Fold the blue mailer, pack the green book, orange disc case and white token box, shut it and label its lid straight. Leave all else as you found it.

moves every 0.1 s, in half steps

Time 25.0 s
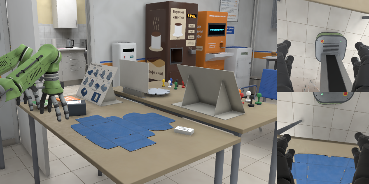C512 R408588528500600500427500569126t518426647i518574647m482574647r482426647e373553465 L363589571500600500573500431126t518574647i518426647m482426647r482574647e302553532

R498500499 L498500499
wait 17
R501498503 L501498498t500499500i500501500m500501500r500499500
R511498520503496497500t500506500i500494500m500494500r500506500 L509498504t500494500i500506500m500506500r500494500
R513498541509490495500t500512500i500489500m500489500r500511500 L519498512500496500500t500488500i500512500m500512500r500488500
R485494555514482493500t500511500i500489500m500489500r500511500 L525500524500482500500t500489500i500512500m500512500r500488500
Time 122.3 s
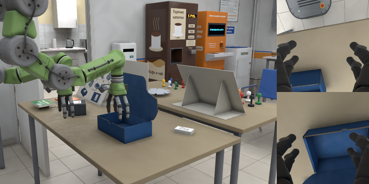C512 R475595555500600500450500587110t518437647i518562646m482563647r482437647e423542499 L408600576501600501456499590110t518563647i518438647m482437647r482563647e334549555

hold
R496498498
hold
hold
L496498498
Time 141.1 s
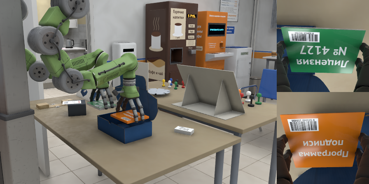C512 R490599556500600500439500579126t518423645i518578644m482578644r482423645e432547506 L450597602500600500439500579126t518580643i518420643m482419643r482580643e378548578

B494457500
B494462500
B495466500
B496471500
B497477500
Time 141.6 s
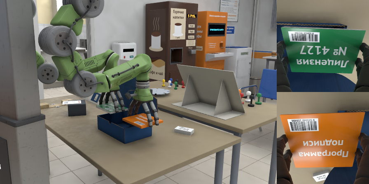C512 R505599541500600500439500579126t518423645i518578644m482578644r482423645e446547492 L465597588500600500439500579126t518580643i518420643m482419643r482580643e393548563

B498483500
B499489500
B499495500
hold
hold
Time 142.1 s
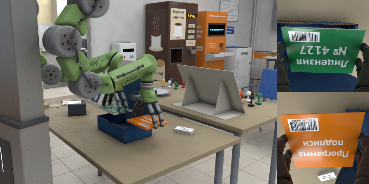C512 R509599537500600500439500579126t518423645i518578644m482578644r482423645e450547488 L468597584500600500439500579126t518580643i518420643m482419643r482580643e396548559

hold
hold
hold
L527498494
L553504493
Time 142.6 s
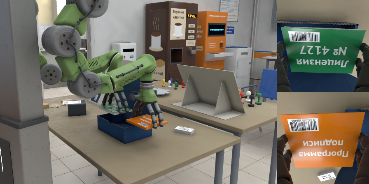C512 R508599537501600500439500579126t518423645i518578644m482578644r482423645e450547488 L469597584500600500439500579126t518580643i518420643m482419643r482580643e398548560

L559532495r500485505
L550564496
L530586496
L510594498
L499582497
